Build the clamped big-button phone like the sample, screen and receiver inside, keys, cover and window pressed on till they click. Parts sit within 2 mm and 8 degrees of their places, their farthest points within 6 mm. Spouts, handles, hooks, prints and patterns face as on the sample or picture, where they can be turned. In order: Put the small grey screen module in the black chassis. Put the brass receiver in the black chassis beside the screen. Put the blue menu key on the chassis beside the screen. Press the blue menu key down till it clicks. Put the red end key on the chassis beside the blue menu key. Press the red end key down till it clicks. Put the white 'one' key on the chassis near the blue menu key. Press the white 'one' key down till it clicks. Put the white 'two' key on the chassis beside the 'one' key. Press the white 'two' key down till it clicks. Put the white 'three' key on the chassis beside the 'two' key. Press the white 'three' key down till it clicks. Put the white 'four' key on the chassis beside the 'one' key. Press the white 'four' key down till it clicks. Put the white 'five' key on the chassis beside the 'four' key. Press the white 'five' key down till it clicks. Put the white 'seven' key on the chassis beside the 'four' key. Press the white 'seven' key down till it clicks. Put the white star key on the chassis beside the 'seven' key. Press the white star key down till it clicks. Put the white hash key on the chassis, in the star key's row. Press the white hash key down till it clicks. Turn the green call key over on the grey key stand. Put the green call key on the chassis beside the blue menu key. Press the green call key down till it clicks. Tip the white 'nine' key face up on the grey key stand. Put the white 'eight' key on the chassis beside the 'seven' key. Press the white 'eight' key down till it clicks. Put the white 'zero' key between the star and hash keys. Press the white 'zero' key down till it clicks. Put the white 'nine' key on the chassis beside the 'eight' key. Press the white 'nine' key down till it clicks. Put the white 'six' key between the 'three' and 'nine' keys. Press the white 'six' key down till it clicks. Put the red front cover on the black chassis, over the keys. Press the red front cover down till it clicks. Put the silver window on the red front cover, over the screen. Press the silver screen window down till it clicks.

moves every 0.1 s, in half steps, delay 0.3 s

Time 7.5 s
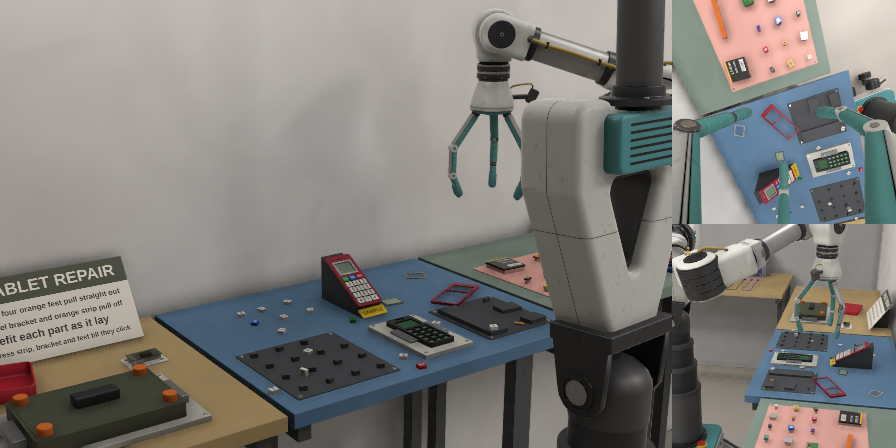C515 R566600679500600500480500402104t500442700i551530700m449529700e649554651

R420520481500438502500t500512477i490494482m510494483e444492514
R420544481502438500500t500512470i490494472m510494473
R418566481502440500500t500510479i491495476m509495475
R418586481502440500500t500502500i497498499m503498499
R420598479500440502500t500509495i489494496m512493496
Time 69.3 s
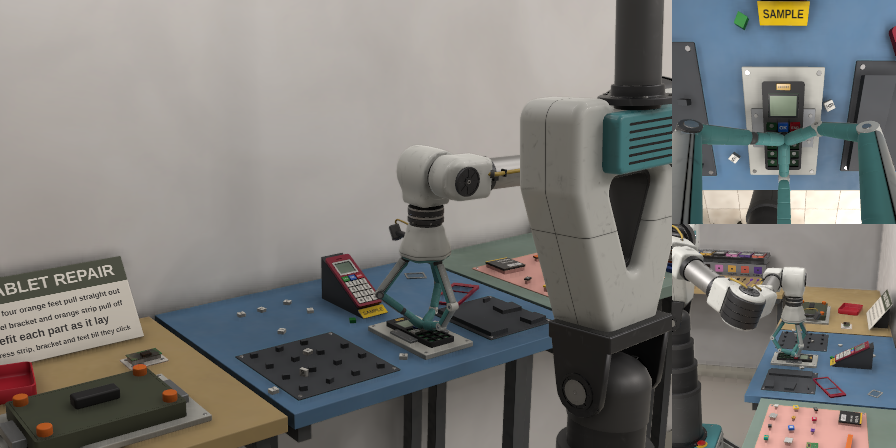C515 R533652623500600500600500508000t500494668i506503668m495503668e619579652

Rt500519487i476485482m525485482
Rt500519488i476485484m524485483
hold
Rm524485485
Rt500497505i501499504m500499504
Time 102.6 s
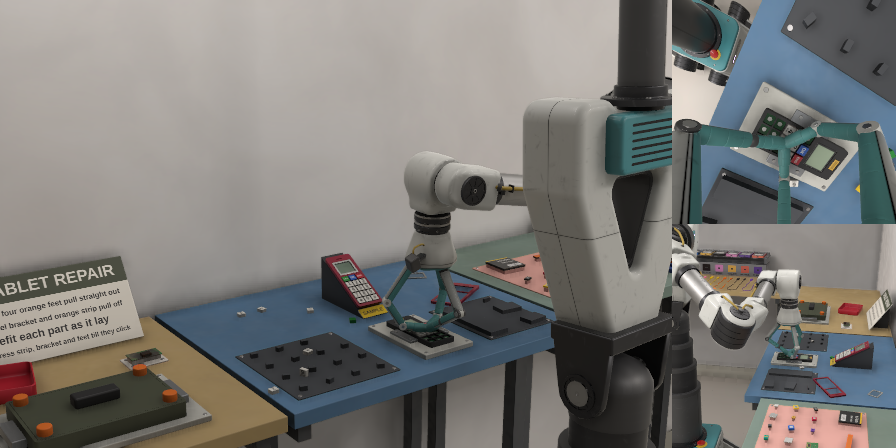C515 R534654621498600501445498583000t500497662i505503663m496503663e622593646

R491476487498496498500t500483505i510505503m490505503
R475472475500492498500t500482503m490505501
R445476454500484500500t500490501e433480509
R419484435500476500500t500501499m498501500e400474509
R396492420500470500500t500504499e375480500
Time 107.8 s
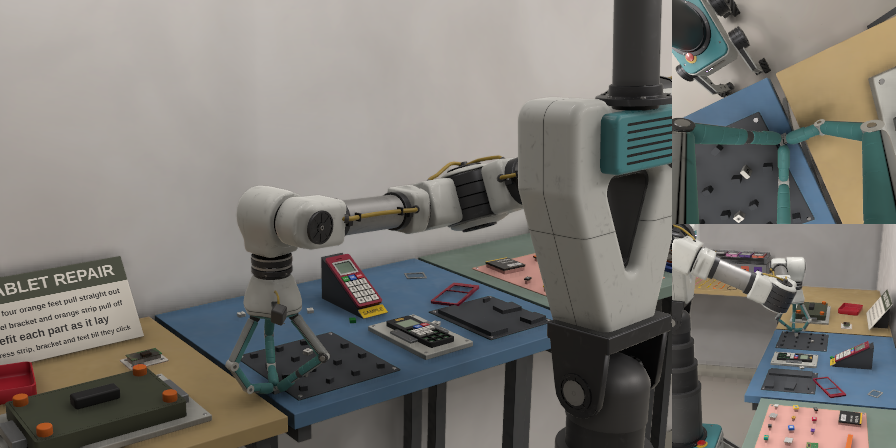C515 R473657573500600500406500534009t500489667i509505667m490506668e552589620

R538454524502502500500
R569460546502504500500
R597472565
R618486579500506498500e612500583
R629492587500506498500
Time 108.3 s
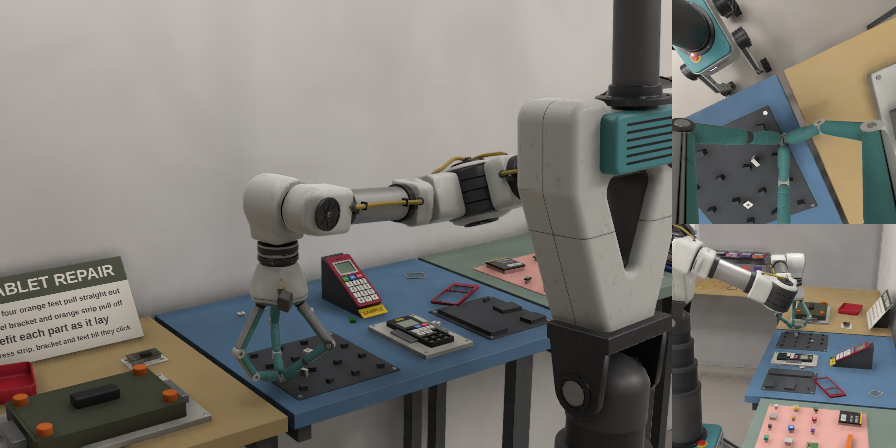C515 R476651575499600500406499535009t500489667i509505667m490506668e553588623

R633496587500506498500
R635498587500506498500
R635498587500506498500
R633498589500506498500
R631498587500506498500
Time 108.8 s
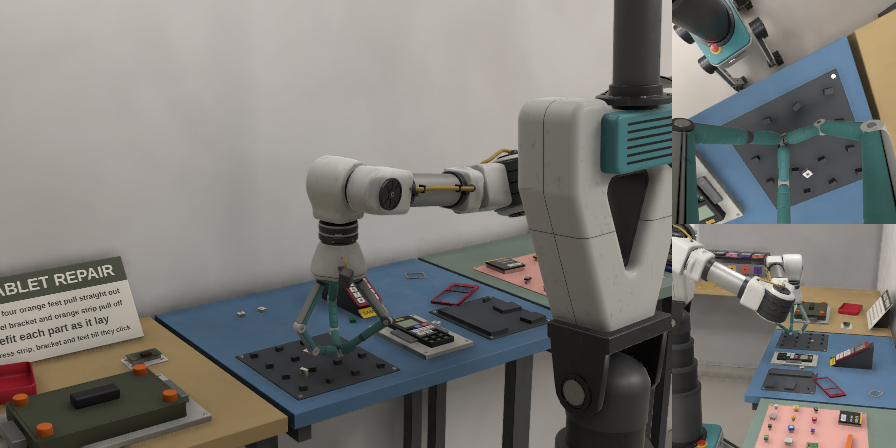C515 R499649592499600500408499538009t500489667i509505667m490506668e574588638

R626498582500506498500e653476533
R607500568e632476523
R583500553500504498500e603478513
R551506532
R525510515
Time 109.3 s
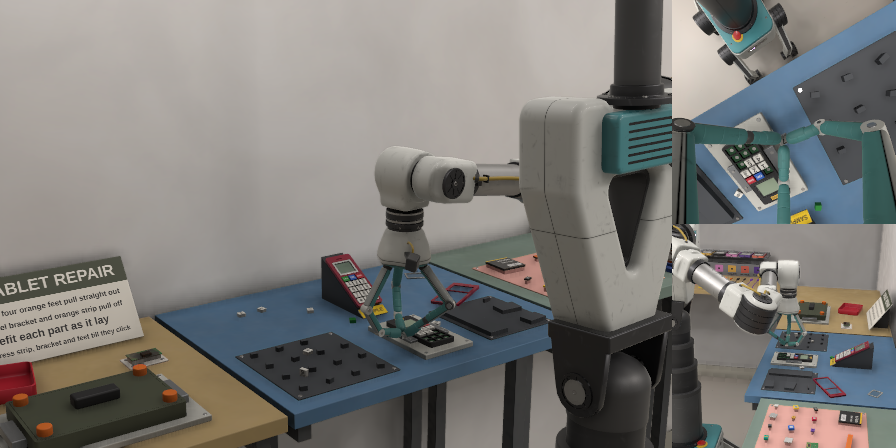C515 R525649609499600500409499542009t500489667i509505667m490506668e604587648

hold
hold
hold
R500500498
hold
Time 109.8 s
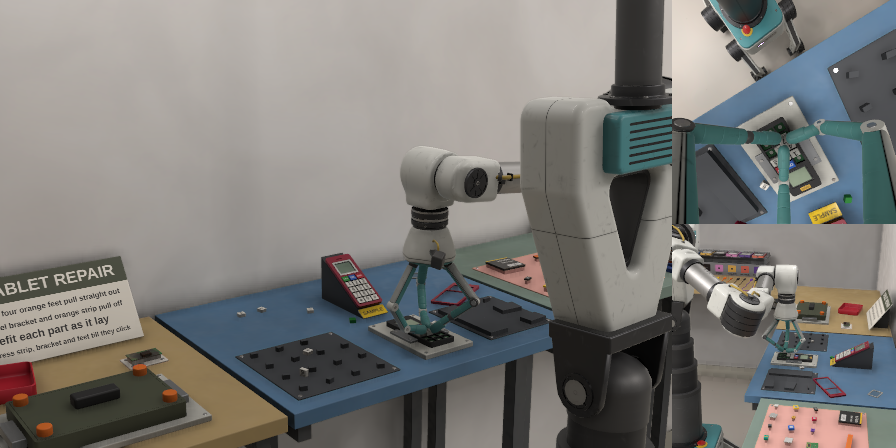C515 R534651615500600500410500543009t500489667i509505667m490506668e618584650

hold
R498502498
R496504498500502500500
R496506498
R496506498
hold
Ri499500500m501499499
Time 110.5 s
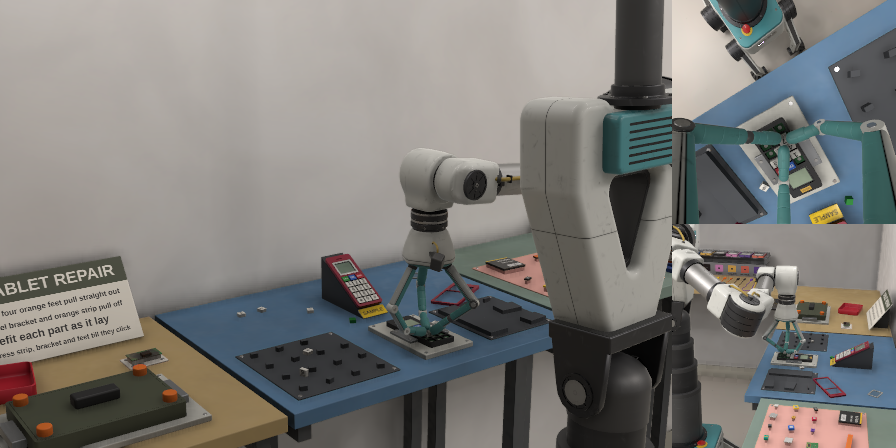C515 R534652615500600500410500544009t500489667i509505667m490506668e618585650

hold
Rt500499500i501500500m499500500
Rt500498500i501501500m499501500
Rt500497500i502501500m498501500
Rt500496500i504503500m497502500
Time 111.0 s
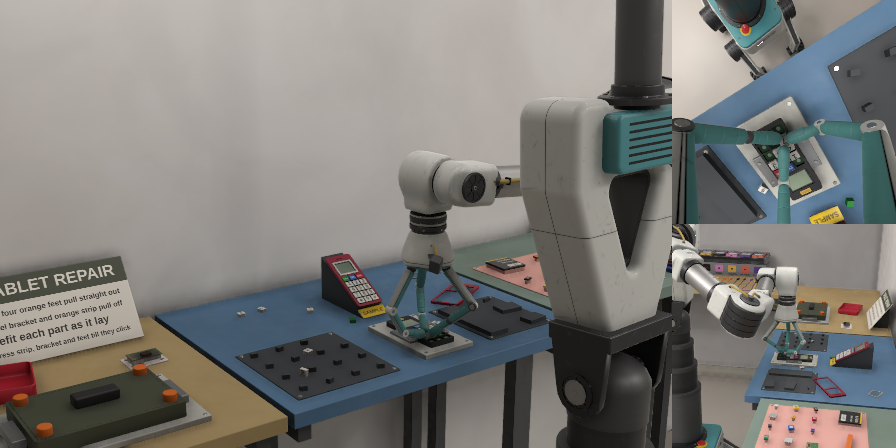C515 R533652615500600500410500544009t500489667i509505668m490506668e617585650

hold
Rt500498501
hold
hold
hold
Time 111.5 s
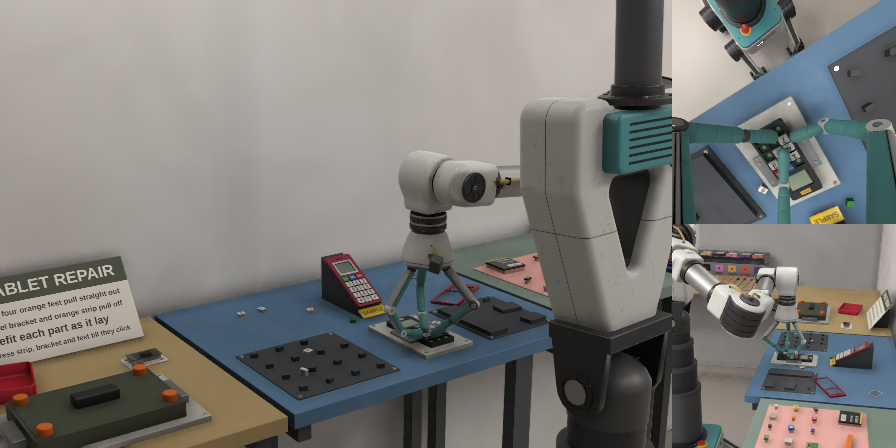C515 R533652615500600500410500544018t500485667i514508668m486508668e617585650

hold
hold
R500496496
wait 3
R498494498
R498490498t500503500i497499500m503499500
R500490498t500505500i496497500m505498500
Rt500505500i496497500
R502496500t500505500i496497500m504497500
Rt500505500i495498500m504497500
R500510498t500505500i495498500m504497500
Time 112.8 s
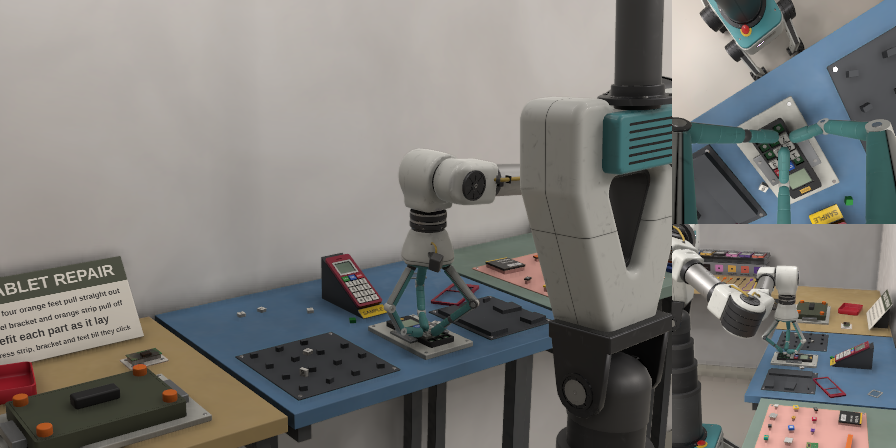C515 R533651615500600500410500544014t500487668i511507668m489507668e617585650

R500522498t500505500i495498500m505498500
R500532496t500501499i499499499m501499499
R500534496t500506496i493496495m507496495
R500534498t500513491i484490488m516491488
Rt500520487i476486483m524486483
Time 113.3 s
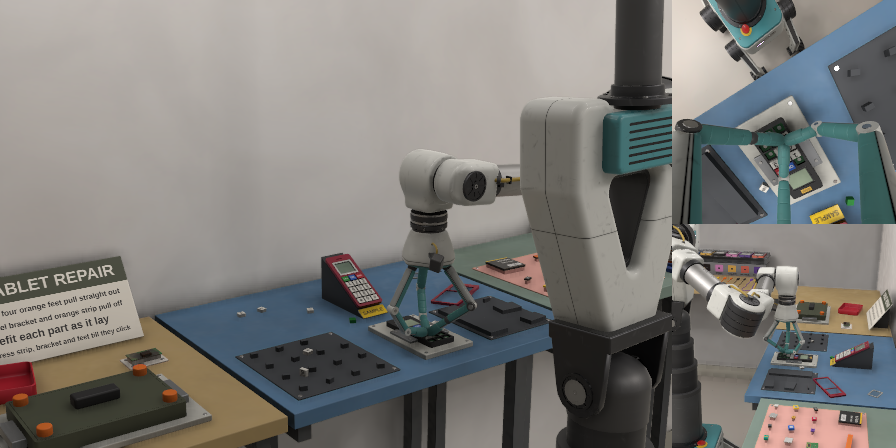C515 R533652615500600500410500544000t500494668i505504668m494503668e618585650

hold
hold
R500502496t500496505i501500504m499501504
R498482496498498498500t500492505i506503504m495503504
R489472495498490498500t500486505i510506504m490506504
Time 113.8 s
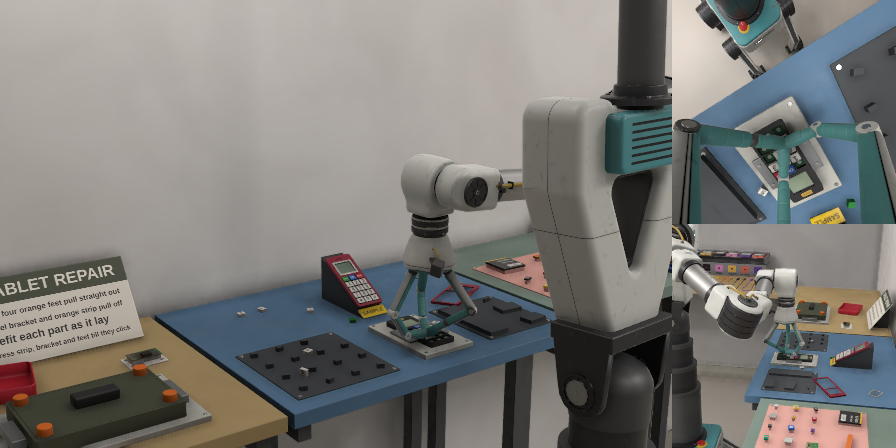C515 R533654616499600501410499544000t500497662i504503663m495502663e618586649

R471470491500476500500i510506502
R439476485500450500500t500493501
R407486484500426500500i502501500
R382494479500406498500
R368496477500394500500t500501500e372474490
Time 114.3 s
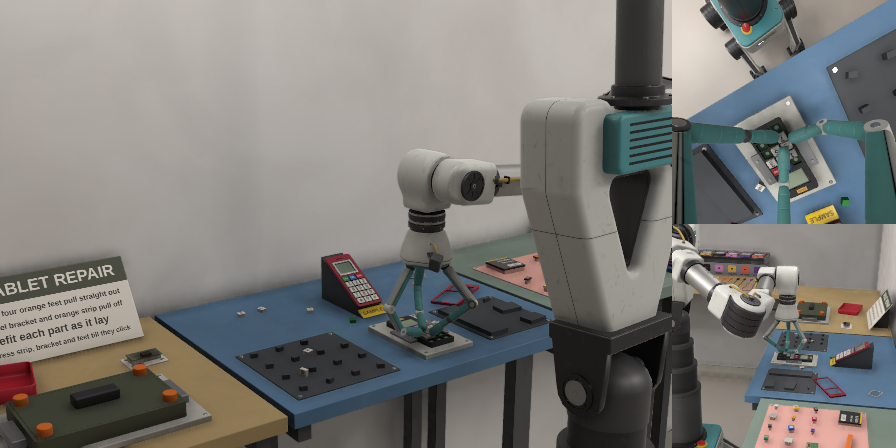C515 R531650615500600500407500537020t500483668i514508668m486508667e613585650

R364496475500388500500
R362496477500386502500
R366502477500390502500
R374506478500396502500
R397514481502416502500
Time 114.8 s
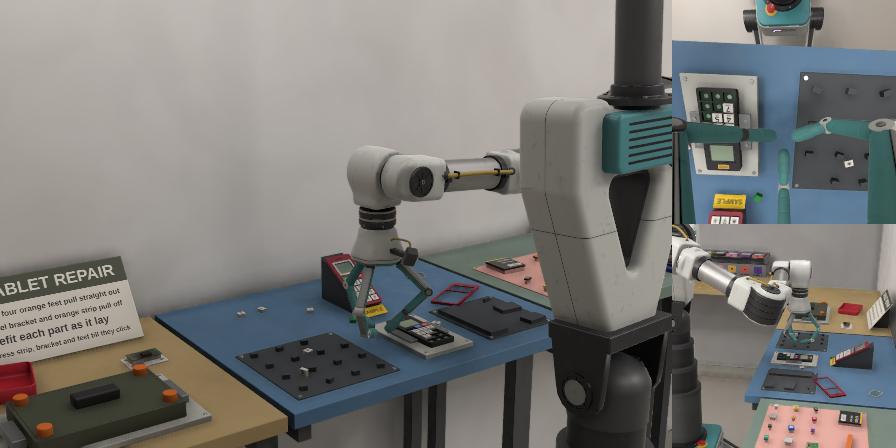C515 R510650612501600500402500481021t500483668i515509668m485508668e593581648

R425516486502438502500
R457514491502464502500
hold
hold
hold
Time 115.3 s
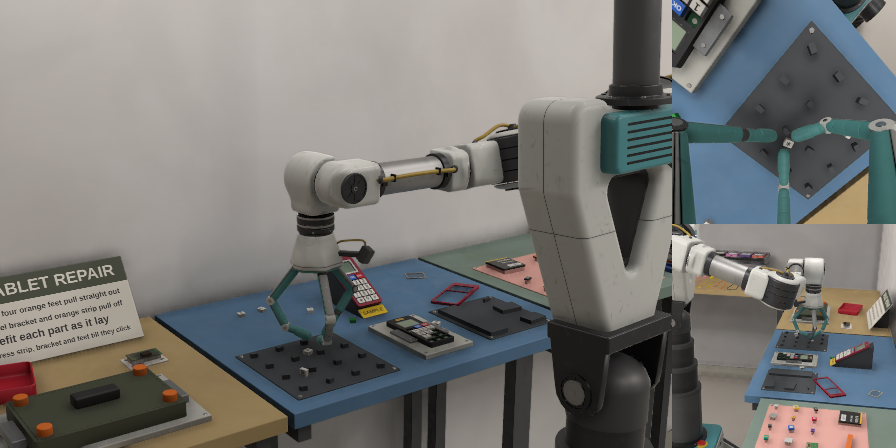C515 R487651608501600500434500425021t500483668i515509668m485508668e572578641

hold
hold
R500504496500500500500
R498508496
R498514496
R498514496
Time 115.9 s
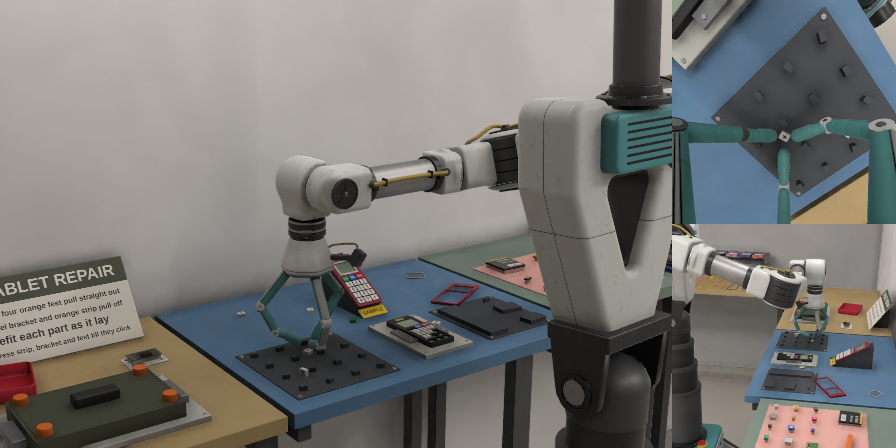C515 R485652608500600500440500420021t500483668i515509668m485508668e570578640

R498512496
R498508498
R500504498
R500502498
hold
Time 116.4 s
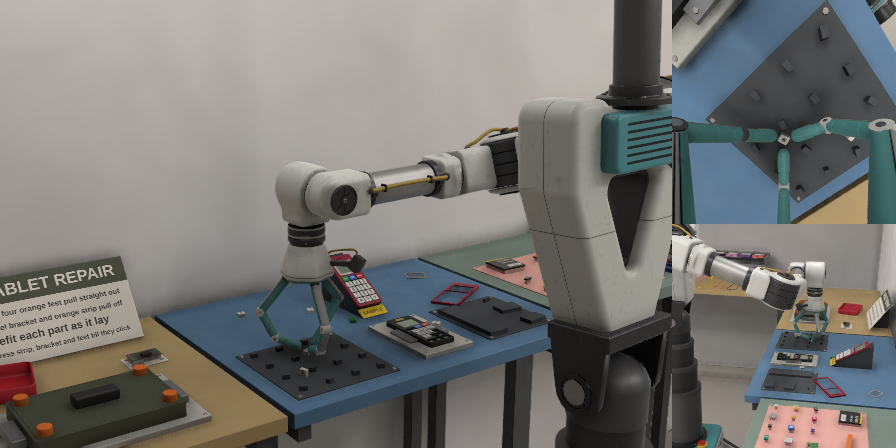C515 R484655607500600500440500420021t500483668i515509668m485508668e570579640

Rt500506500i496497500m504498500
hold
Rt500506500i496497500m504498500
Rt500506500i495498500m504498500
Rt500505500i495498500m504498500
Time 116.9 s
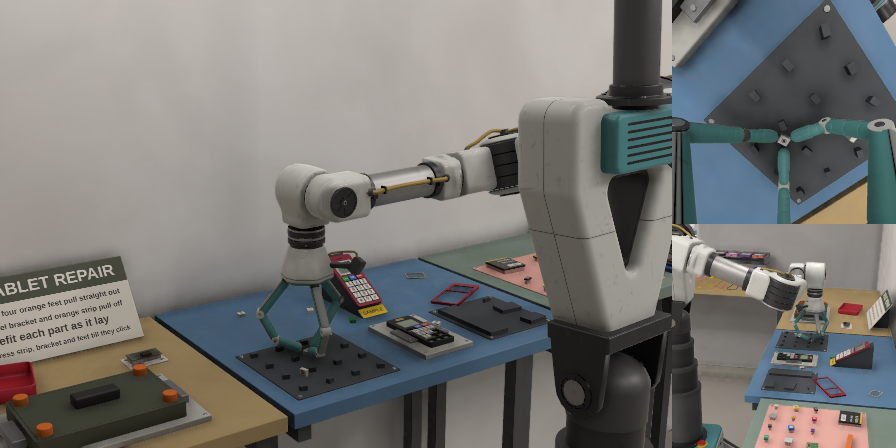C515 R484656607500600500440500420016t500487668i513507668m487507668e570579640

Rt500501499i498499499m502499499
Rt500501498
Ri498499497
Rt500501499
Ri498499499
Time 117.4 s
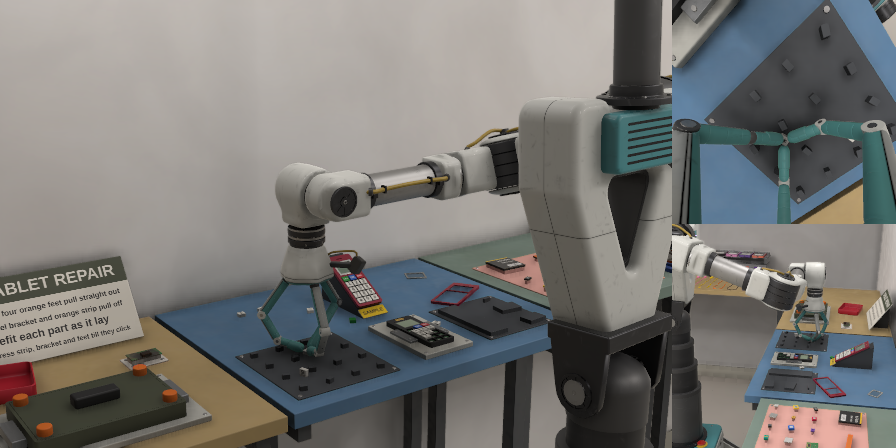C515 R484656607500600500440500420009t500492668i510506669m489506669e570579640

hold
hold
R500488498
R500478498
R502464498
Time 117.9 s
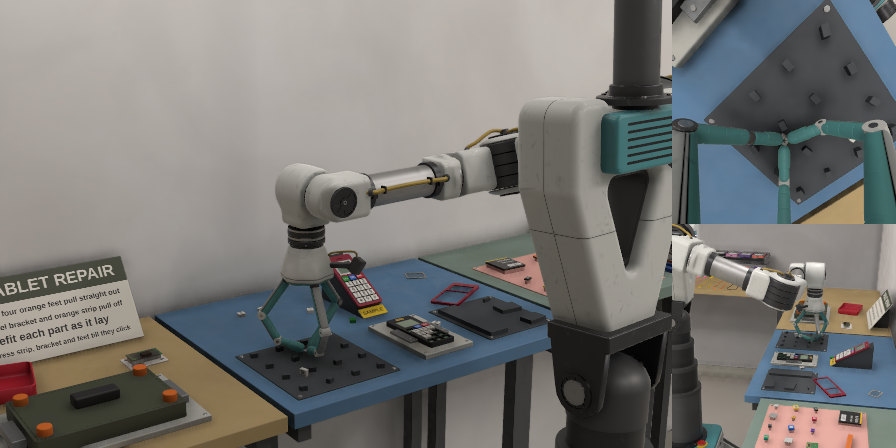C515 R484656607500600500440500420009t500491667i510506668m489506668e570579640

R508458497i499499499
R530464499500506500500
R560478503500510500500e551490530
R598490507500518500500m501498499
R630494510500524500500
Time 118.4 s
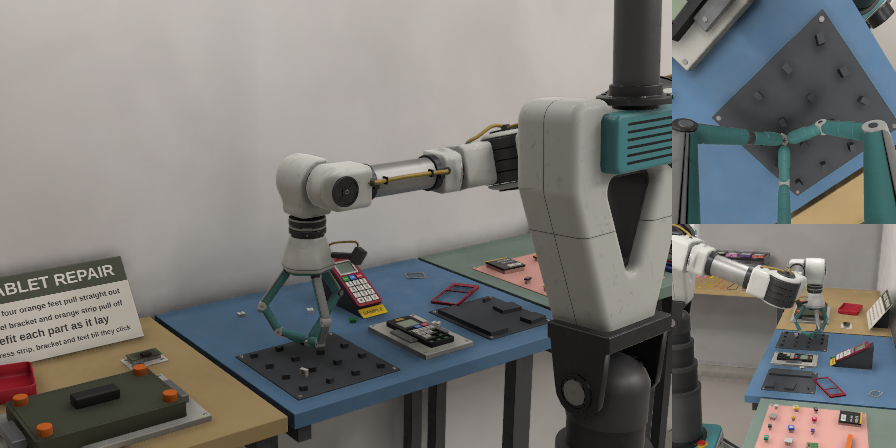C515 R486650607500600500439500421009t500491667i510506668m489506668e571577641

R652496513500528498500
R660498511500528498500
R660498509500528498500
R654500509498528498500
R630498508498524498500
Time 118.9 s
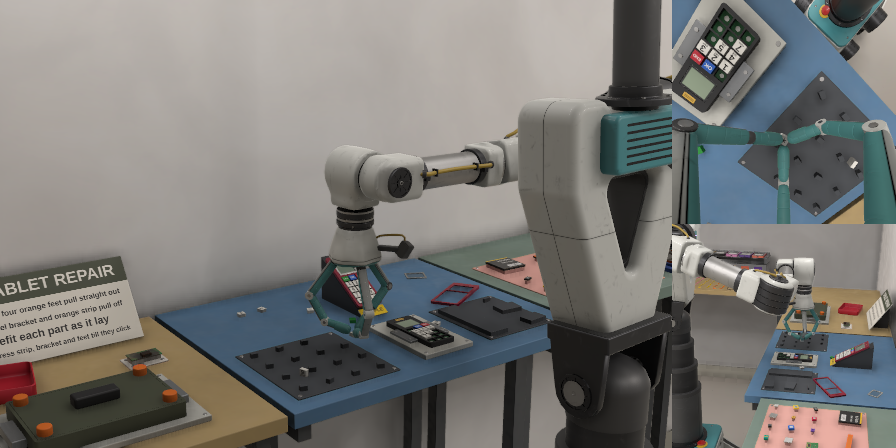C515 R506649610499600500429500429009t500491667i510506667m489506668e587577648

R600500505500518498500
R560504503500512498500
R530510499
R510510497
R502506498
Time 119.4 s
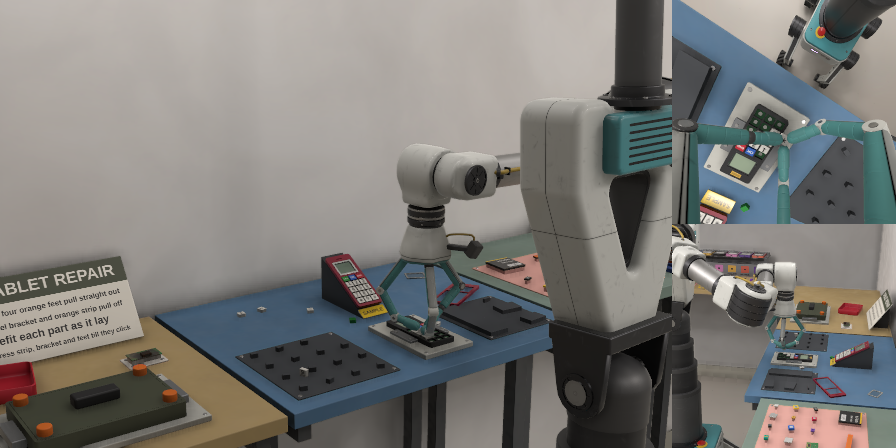C515 R533649612499600500419499442009t500491667i510506667m489506668e614578652

hold
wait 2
R498502498
R498506496
R498508496
hold
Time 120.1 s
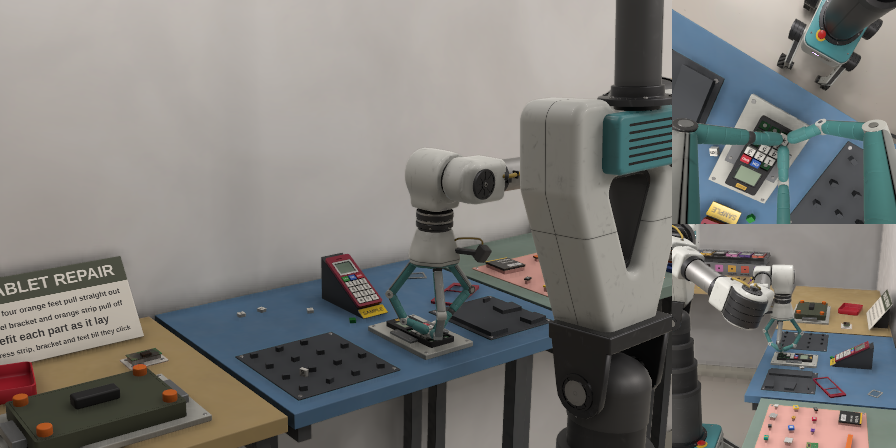C515 R536651612500600500417500444009t500491667i510506667m489505668e618579652

hold
Ri499499500
R500500498m501500500
Rt500499500i501500500m499500500
Rt500498500i501501500m499501500
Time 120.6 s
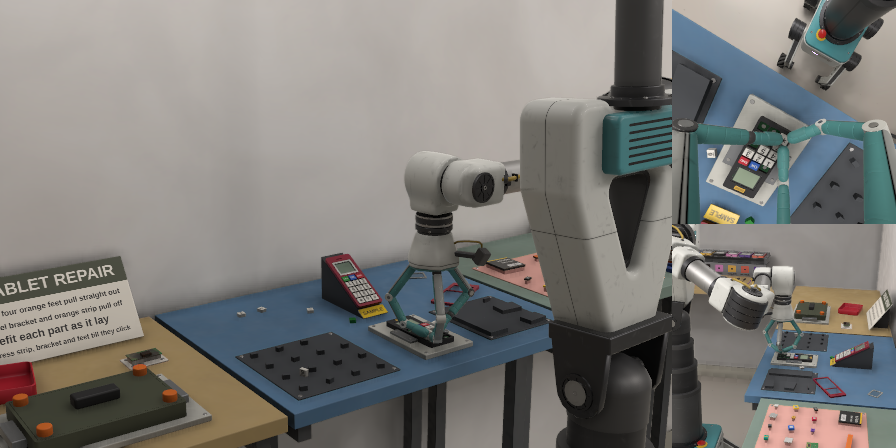C515 R535652612500600500417500444009t500491667i510506667m489505668e617579652

Rt500497500i502501500m498501500
Rt500494500i503502500m497502500
Rm498501500
Rm499501500
hold
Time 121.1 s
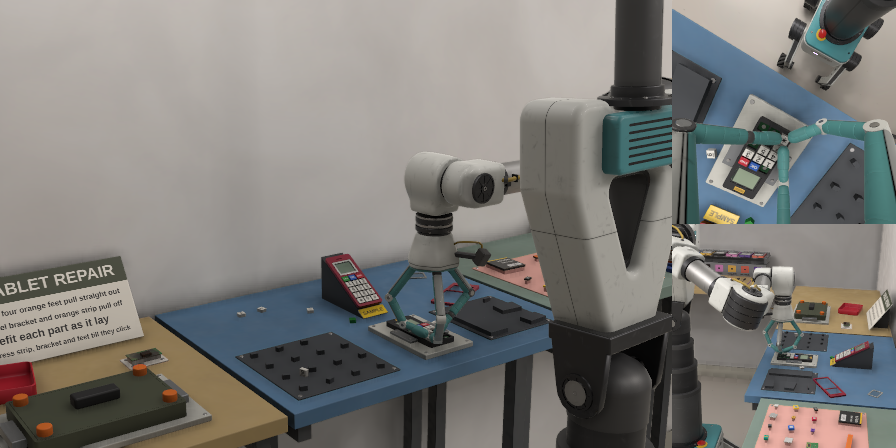C515 R535652612500600500417500444013t500489667i512507668m488506668e617580652

hold
R498492498
R498488498t500502501i497499500m503499500
Rt500504501i495498500m505498500
Rt500505501i495497500
Rt500505500i496497500m505497500
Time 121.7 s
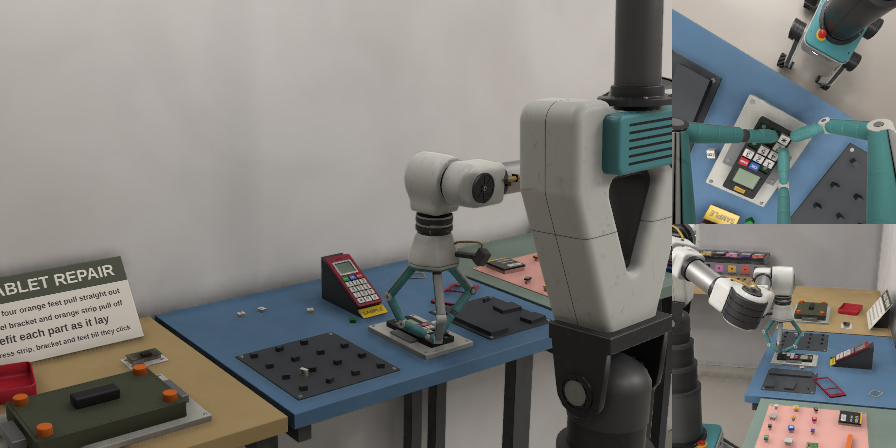C515 R535652612500600500417500444019t500485667i514508668m486508668e617579652

R500498498t500506500i496497500m505497500
Rt500506500i496497500m505497500
Rt500506500i495498500m505497500
Rt500503498i497499498m503498498
Rt500504497i496498497m504497497
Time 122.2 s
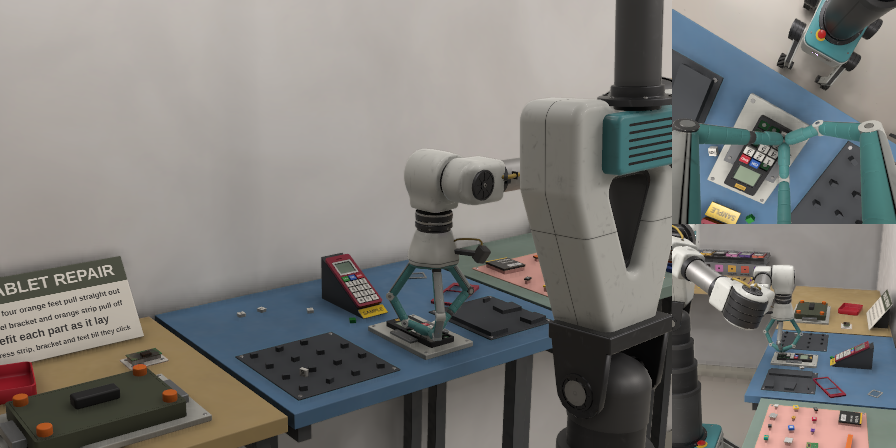C515 R535651612500600500417500444002t500493668i507504668m494504668e617579652

Ri495497497m505497497
R500500498
R500510498
R500522498
R500532496e508510497
R500534496t500507497i492495496m508495495
R500534496t500514492i484490489m517490489
Rt500521486i476486482m525485481
